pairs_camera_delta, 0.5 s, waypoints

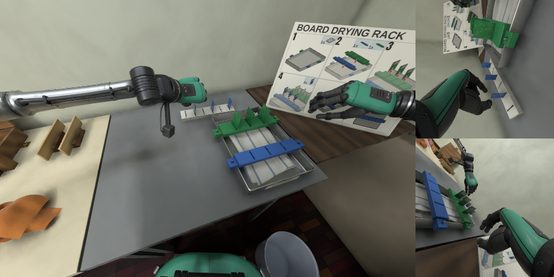R 328 -79 414, -37 15 92, -78 -59 -22, 20, tips 15 29 124, 23 64 125, 6 64 125, -10 40 66, -21 39 59. L -49 -131 500, -12 -6 99, -97 23 -10, 9, tips 15 -29 125, 15 -64 126, 6 -43 74, -10 -40 66, -22 -39 59. Base. Head 1 32. Camera 370, -1 -65 -76

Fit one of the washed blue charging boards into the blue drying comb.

R: position x=+0 y=+0 z=+0 grip=+1 thumb thumb_x=+0 thumb_y=+0 thumb_z=+0 index index_x=+0 index_y=+0 index_z=+0 middle middle_x=+0 middle_y=+0 middle_z=+0 ring ring_x=+0 ring_y=+0 ring_z=-1 little little_x=+0 little_y=+0 little_z=-1 | L: position x=-3 y=+9 z=+39 grip=-9 thumb thumb_x=+0 thumb_y=-8 thumb_z=+0 index index_x=+1 index_y=+8 index_z=+0 middle middle_x=+0 middle_y=+0 middle_z=-1 little little_x=+0 little_y=+0 little_z=+0
